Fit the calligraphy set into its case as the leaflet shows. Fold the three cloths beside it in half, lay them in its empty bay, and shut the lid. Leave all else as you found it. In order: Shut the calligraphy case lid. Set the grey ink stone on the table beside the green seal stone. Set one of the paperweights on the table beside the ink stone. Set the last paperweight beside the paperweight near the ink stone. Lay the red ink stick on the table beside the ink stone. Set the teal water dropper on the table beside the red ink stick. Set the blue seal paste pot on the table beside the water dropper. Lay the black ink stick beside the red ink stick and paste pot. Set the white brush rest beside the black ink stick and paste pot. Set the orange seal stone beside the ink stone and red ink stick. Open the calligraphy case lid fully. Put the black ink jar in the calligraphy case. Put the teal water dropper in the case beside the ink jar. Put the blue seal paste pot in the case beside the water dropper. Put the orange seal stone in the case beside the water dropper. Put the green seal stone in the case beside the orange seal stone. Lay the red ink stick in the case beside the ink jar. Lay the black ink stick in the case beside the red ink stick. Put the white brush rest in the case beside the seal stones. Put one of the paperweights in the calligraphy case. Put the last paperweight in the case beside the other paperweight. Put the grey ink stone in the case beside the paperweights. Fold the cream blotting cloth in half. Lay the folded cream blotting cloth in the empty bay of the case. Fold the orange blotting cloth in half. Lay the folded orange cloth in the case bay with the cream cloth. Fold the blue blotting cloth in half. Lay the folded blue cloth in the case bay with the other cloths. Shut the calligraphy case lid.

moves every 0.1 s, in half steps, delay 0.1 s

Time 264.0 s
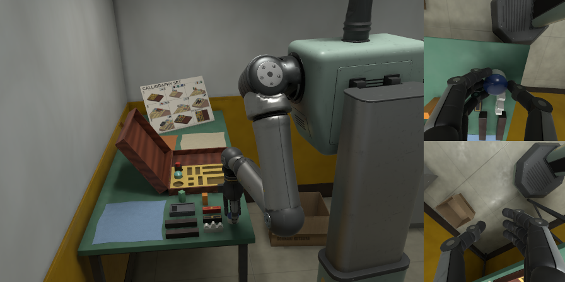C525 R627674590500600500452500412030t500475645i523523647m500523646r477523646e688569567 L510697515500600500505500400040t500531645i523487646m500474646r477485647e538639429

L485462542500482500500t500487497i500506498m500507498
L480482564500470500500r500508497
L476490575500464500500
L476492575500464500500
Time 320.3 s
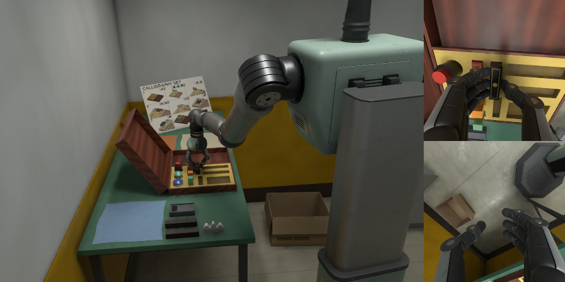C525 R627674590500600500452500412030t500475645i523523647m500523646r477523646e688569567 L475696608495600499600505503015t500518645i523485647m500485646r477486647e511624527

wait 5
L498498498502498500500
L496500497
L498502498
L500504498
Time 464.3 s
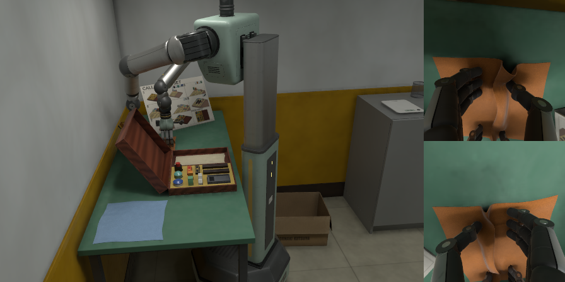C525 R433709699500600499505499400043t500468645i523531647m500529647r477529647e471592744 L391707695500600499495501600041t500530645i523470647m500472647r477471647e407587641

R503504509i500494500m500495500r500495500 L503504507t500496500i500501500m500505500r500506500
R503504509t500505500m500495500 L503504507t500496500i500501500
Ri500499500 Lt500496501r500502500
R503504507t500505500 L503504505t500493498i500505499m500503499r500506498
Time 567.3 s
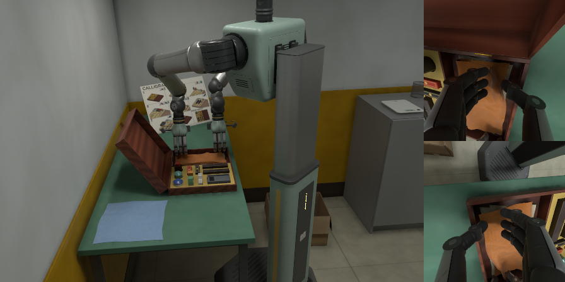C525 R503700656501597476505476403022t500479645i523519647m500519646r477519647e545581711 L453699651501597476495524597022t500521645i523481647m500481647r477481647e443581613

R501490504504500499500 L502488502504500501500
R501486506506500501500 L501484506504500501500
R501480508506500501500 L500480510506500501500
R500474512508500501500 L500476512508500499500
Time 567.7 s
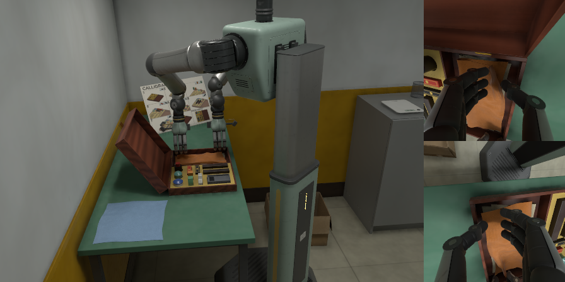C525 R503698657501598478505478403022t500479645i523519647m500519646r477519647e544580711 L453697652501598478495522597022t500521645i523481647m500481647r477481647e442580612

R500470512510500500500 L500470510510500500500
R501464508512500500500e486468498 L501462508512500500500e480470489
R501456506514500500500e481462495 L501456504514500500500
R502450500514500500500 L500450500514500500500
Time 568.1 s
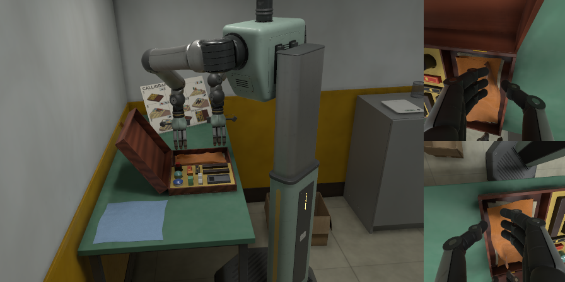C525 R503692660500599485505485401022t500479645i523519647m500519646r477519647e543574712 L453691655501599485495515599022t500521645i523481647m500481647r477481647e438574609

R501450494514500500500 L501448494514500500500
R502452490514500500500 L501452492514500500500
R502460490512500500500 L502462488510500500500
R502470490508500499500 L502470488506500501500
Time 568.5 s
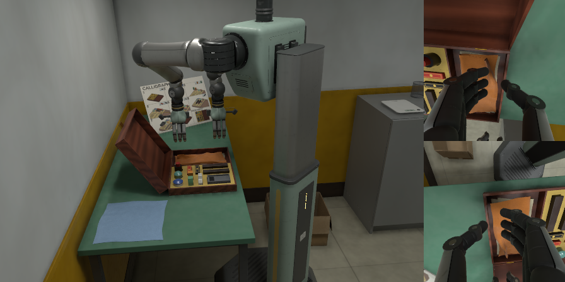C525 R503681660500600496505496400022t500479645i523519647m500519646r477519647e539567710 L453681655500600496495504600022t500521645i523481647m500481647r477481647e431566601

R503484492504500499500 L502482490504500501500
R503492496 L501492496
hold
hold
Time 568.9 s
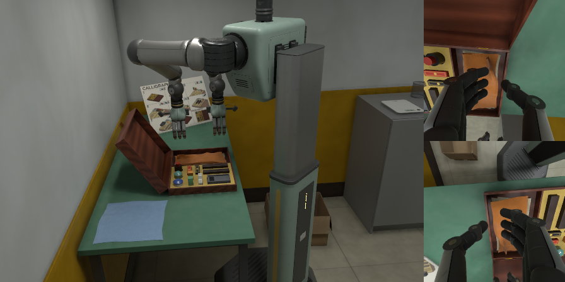C525 R503677658500600500505500400022t500479645i523519647m500519646r477519647e537564709 L453676653500600500495500600022t500521645i523481647m500481647r477481647e428564597

hold
L503508494500498500500
L501518492500494500500
L500530490500490500500
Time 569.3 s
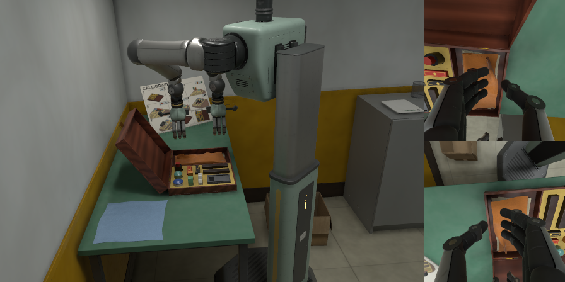C525 R503677658500600500505500400022t500479645i523519647m500519646r477519647e537564709 L453677653500600500495500600022t500521645i523481647m500481647r477481647e428564597

L500538488500488500500
L498550486500486500500
L498560486500486500500
L501566484500486500500
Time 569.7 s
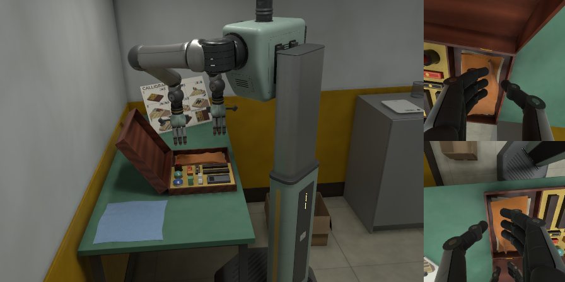C525 R503677658500600500505500400022t500479645i523519647m500519646r477519647e537564709 L453686651500600500486500599022t500521645i523481647m500481647r477481647e428570597

L500562488502488502500
L499548492
L501536496
L502524498500500500500
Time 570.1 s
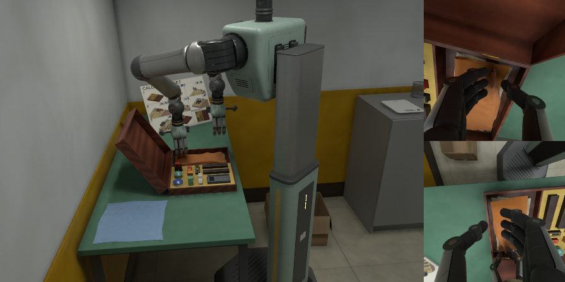C525 R503677658500600500505500400022t500479645i523519647m500519646r477519647e537564709 L452699649500600500478500598022t500521645i523481647m500481647r477481647e430580596

L502514498
hold
hold
hold
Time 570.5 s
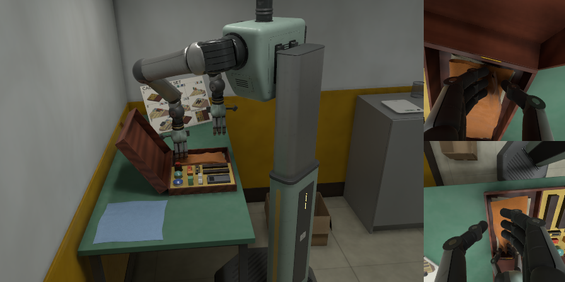C525 R503677658500600500505500400022t500479645i523519647m500519646r477519647e537564709 L452703649500600500478500598022t500521645i523481647m500481647r477481647e431582597

Lt500496500i500504500m500504500r500503500
Lt500494500i500506500m500505500r500505500
Lt500494500m500505500r500505500
Lt500494500i500506500m500505500r500505500
Lt500494500i500506500m500505500r500505500
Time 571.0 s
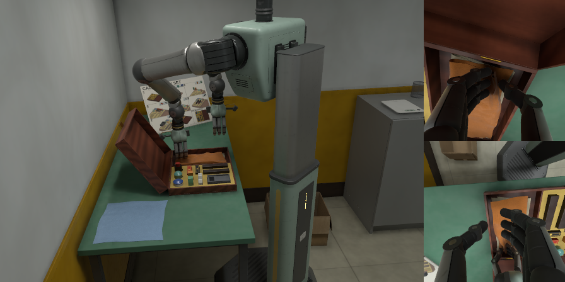C525 R503677658500600500505500400022t500479645i523519647m500519646r477519647e537564709 L452703649500600500478500598011t500515645i523487647m500487647r477486647e431582597

Lt500494500i500506500m500505500r500505500
Lt500494500i500506500m500505500r500505500
Lt500494500i500506500m500505500r500505500
Lt500494500i500506500m500506500r500505500
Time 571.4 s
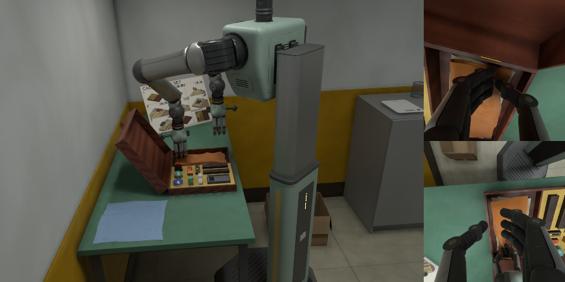C525 R503677658500600500505500400022t500479645i523519647m500519646r477519647e537564709 L452703649500600500478500598001t500510646i523494647m500491647r477492647e431582597

Lt500493499i500506499m500507499r500505500
Lt500494499m500505499r500506500
Lt500496498i500501499r500503499
Lt500488494i500505498m500509496r500504498
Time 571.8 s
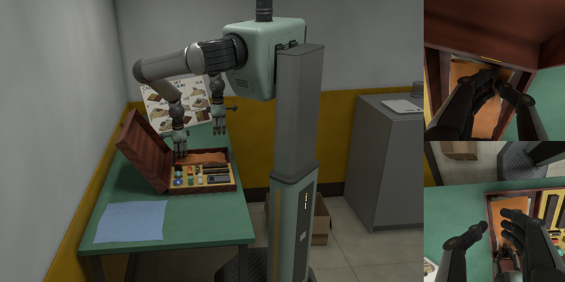C525 R503677658500600500505500400022t500479645i523519647m500519646r477519647e537564709 L452703649500600500478500598000t500509647i523499647m500491649r477497647e431582597

Lt500480489i500508496m500514494r500507496
Lt500475486i500511495m500517492r500509495
hold
Li500504498r500504498
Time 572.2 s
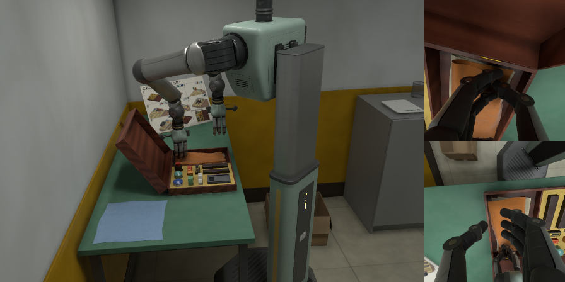C525 R503677658500600500505500400022t500479645i523519647m500519646r477519647e537564709 L452703649500600500478500598000t500504645i523507643m500488649r477504643e431582597

hold
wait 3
L500496500
L500494502498502500500
L499492504
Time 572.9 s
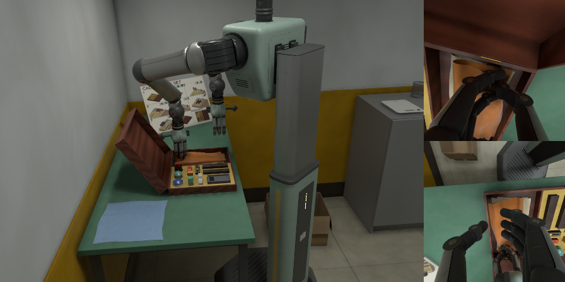C525 R503677658500600500505500400022t500479645i523519647m500519646r477519647e537564709 L452703649500600499479501598000t500503644i523510641m500487649r477506642e431582597

L501492506498502500500
L501492506496502499500
L499494506496504499500
L499496504496504499500
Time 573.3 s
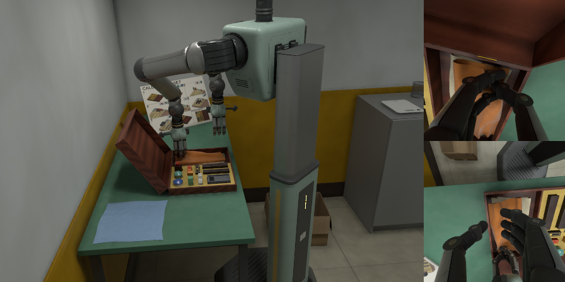C525 R503677658500600500505500400022t500479645i523519647m500519646r477519647e537564709 L452701650501600497480503598000t500503644i523510641m500487649r477506642e432581599

L499498504
L501498506496502499500
L501496506496504499500
L501496506496504499500
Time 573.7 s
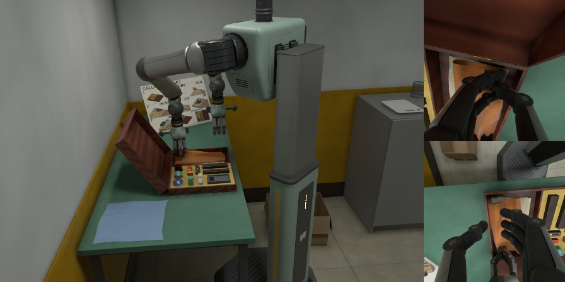C525 R503677658500600500505500400022t500479645i523519647m500519646r477519647e537564709 L451701652501600494482506598000t500503644i523510641m500487649r477506642e434581601

L501498504
L499498504498502500500
L500498502498502500500
hold
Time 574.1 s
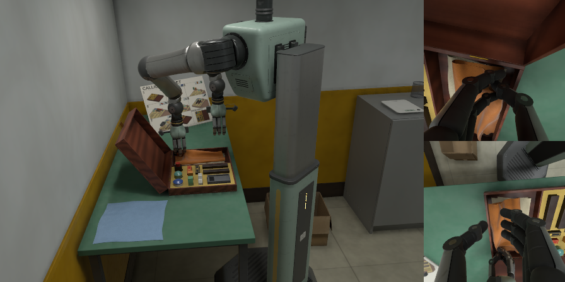C525 R503677658500600500505500400022t500479645i523519647m500519646r477519647e537564709 L451701653501600492485508598000t500502644i523510641m500487649r477506642e436581604

L502498500
Lt500482489
hold
hold
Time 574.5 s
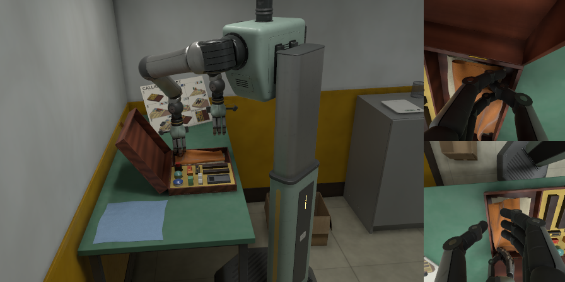C525 R503677658500600500505500400022t500479645i523519647m500519646r477519647e537564709 L451701653501600492485508598000t500500643i523510641m500485650r477506642e436581604

hold
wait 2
Li500495500r500493501
hold
Li500494501r500493502
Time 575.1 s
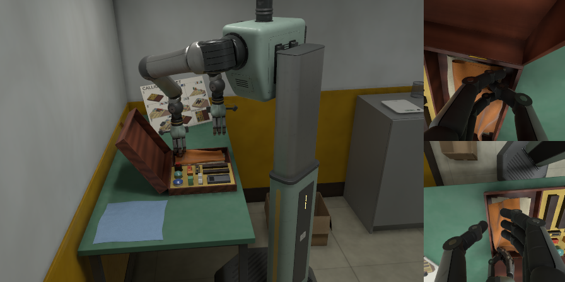C525 R503677658500600500505500400022t500479645i523519647m500519646r477519647e537564709 L451701653501600492485508598000t500499643i523508641m500485650r477503642e436581604

Li500493502r500491503
Li500492503r500491503
Li500492503r500492502
Li500492503r500492502
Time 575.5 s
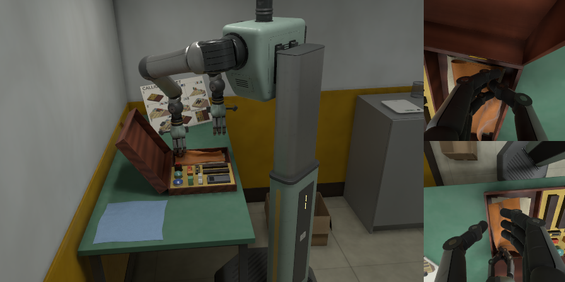C525 R503677658500600500505500400022t500479645i523519647m500519646r477519647e537564709 L451701653501600492485508598000t500499643i523500643m500485650r477493645e436581604

Li500492502r500493501
Li500492502
Li500492501
Li500494501
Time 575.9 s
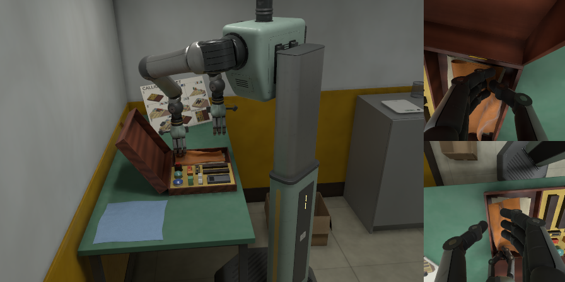C525 R503677658500600500505500400022t500479645i523519647m500519646r477519647e537564709 L451701653501600492485508598000t500499643i523492646m500485650r477486646e436581604

hold
hold
R499508494t500499500i500501500m500501501r500501500 L502498498500502500500
R497518491 L502500498502504500500
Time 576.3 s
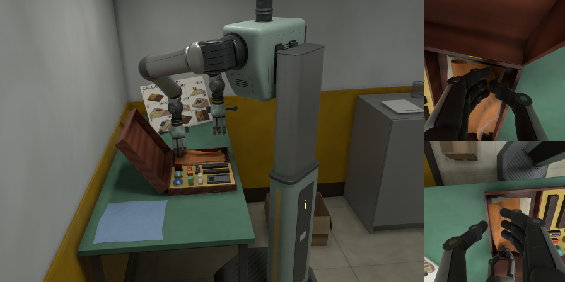C525 R503677658500600500505500400022t500479645i523519647m500519646r477519647e536564708 L451701653501600492485508598000t500499643i523486647m500485650r477485647e436581604

R496528489m500501500 L502500498504504501500
R496536487r500501500 L501500496504504501500
R495548483 L500502498502504500500
R493558481e479542478 L502502498502504500500
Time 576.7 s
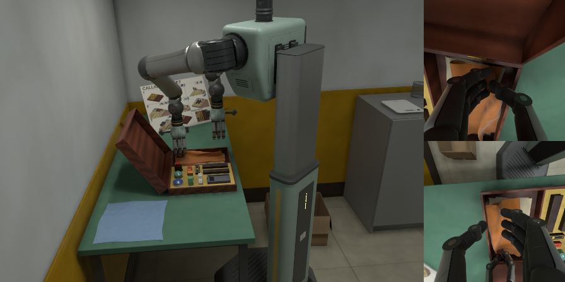C525 R502684656500600500505500400024t500478645i523520647m500520646r477520647e533571706 L451701653501600494488506599000t500499643i523486647m500485650r477485647e435581603

R491560482e481542479 L502500498504504501500e500496502
R492560485e487546480 L502500498504504501500
R498550489e492536485 L503500496504504501500
R501536496 L502500498504504501500e496510489
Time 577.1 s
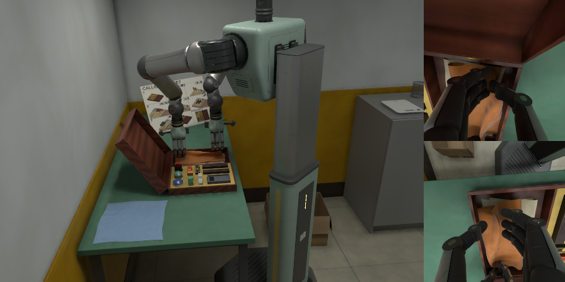C525 R500696653501600500505500400024t500478645i523520647m500520646r477520647e530579702 L452702653500600496491504599000t500499643i523486647m500485650r477485647e435580603

R500524498 L502500498504504501500e496516489
R500516498 L502502498e496512487
R502510498 L502500498502504500500e497506491
R502506500 L500500498504504501500
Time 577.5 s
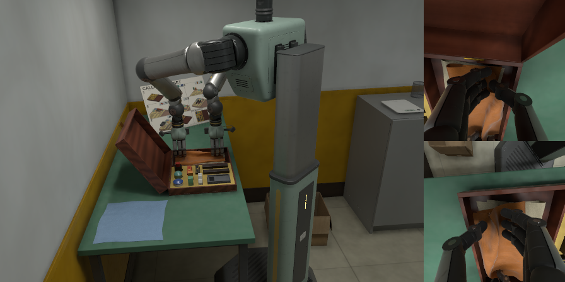C525 R500703652501600500505500400024t500478645i523520647m500520646r477520647e530583700 L452702653500600499494501600000t500499643i523486647m500485650r477485647e433583600

L502500498
hold
R502498498
hold
Lt500503500i500505500m500507496r500506500
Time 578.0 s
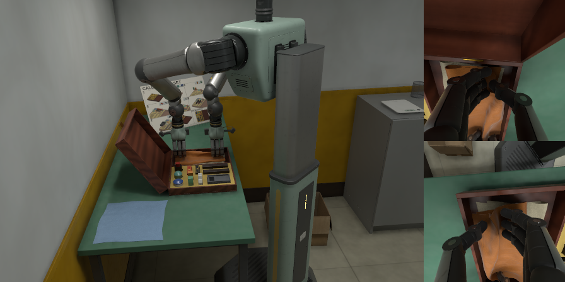C525 R500704652500600500505500400024t500478645i523520647m500520646r477520647e530583700 L452703653500600500495500600000t500499643i523486647m500485650r477485647e433583600

Lt500518503i500502500m500504496r500503500
L501500494t500525503i500498500m500502495r500498500
L502500490t500525502m500501495
R502500498 L502500486t500511500m500497499
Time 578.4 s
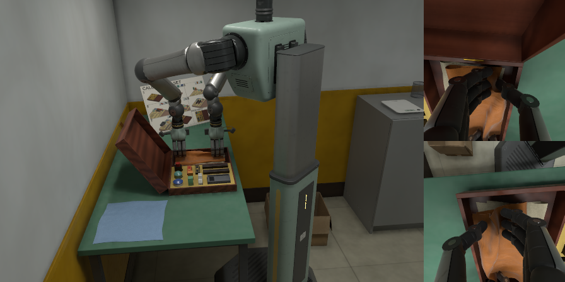C525 R500704652500600500505500400024t500478645i523520647m500520646r477520647e530583700 L452703652500600500495500600013t500519645i523486647m500488645r477486647e432583599

L502502486t500500499m500497501
R500502498 L502502488t500495500m500498502
L502502490t500495500
R502500500 L501502492t500499500i500502500m500499501r500501500
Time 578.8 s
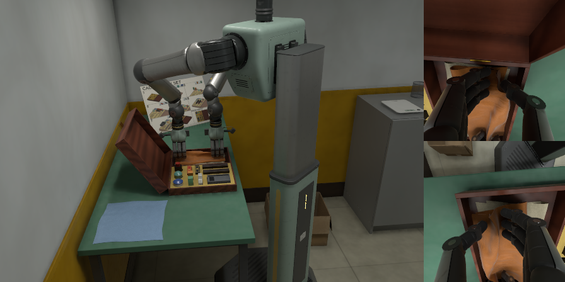C525 R500704652500600500505500400024t500478645i523520647m500520646r477520647e530584700 L452703650500600500495500600017t500520645i523485647m500485646r477484647e432583598

R502500500 Lt500496498i500504499m500502499r500504499
Lt500494498i500506499m500504499r500506499
R502500498 Lt500495498i500504499m500503499r500504499
Lt500498500
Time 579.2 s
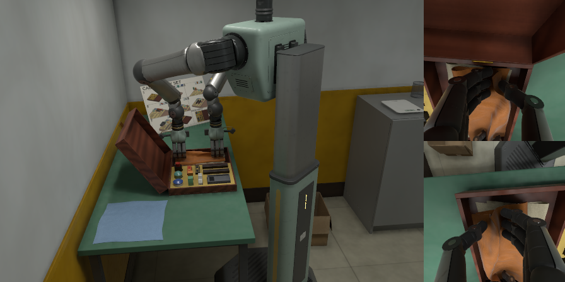C525 R500704652500600500505500400024t500478645i523520647m500520646r477520647e530584700 L452704650500600500495500600011t500515644i523489646m500487646r477488646e431583597

hold
Lt500502501
Li500500501m500500501r500499501
L502500498t500502501
R502500498 L502502498
R502502498
Lr500501500
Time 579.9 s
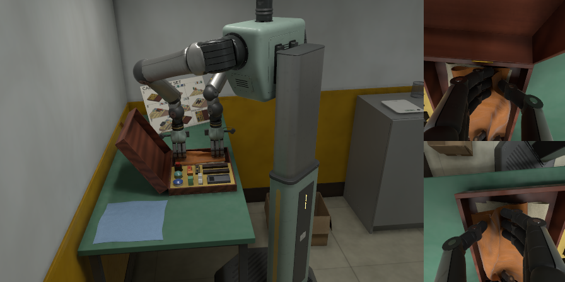C525 R500704652500600500505500400024t500478645i523520647m500520646r477520647e530584700 L452704650500600500495500600011t500516644i523490647m500487647r477488646e431583597

L502500500
hold
hold
hold
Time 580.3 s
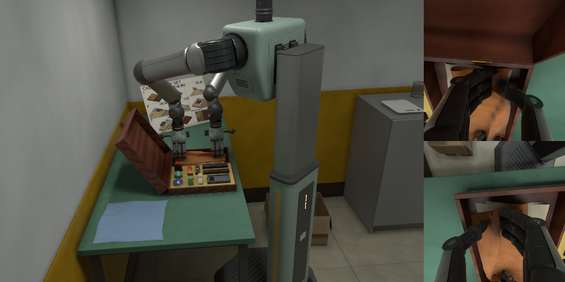C525 R500705652500600500505500400024t500478645i523520647m500520646r477520647e530584700 L452704650500600500495500600011t500516645i523490647m500487647r477489646e432584597

R501500496t500497500i500504500m500503500r500503500 L501500496t500501500i500499500m500499500r500499500
R501502494t500493500i500507500m500507500r500507500 L501500492t500506500i500492500m500493500r500492500
R501500492t500490500i500510500m500510500r500510500 L502500490t500511500i500485500m500487500r500485500
R503498492t500490500i500509500m500510500r500509500 L501500492t500512500i500484500m500486500r500485500
R503498492i500507500 L501500492i500485500m500488500
